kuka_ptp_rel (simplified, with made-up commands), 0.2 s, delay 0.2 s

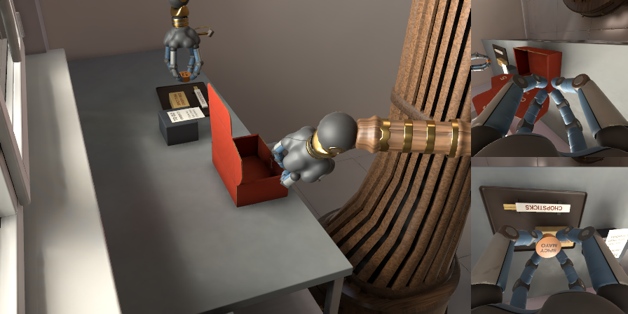R joints 72 75 -107 86 83 -69 -29, 637 -515 913, 1 14 -99, 72 69 11, 43, tips 0 -32 178, 31 0 178, 0 31 179, -32 0 178. L joints 80 61 -106 108 95 -65 -22, 550 227 963, 0 -67 -74, -71 53 -47, 18, tips 0 19 179, 19 0 179, 0 -19 179, -19 0 179. Torso joints 481. Base. Camera 1021 1135 1675, -28 -78 -56, -94 33 0

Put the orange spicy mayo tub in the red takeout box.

R: PTP_REL {A1 -1.23, A2 0.16, A3 -1.10, A4 6.08, A5 -3.55, A6 -0.55, A7 8.13}
R: GRIP(28.7)
L: GRIP(18.4)
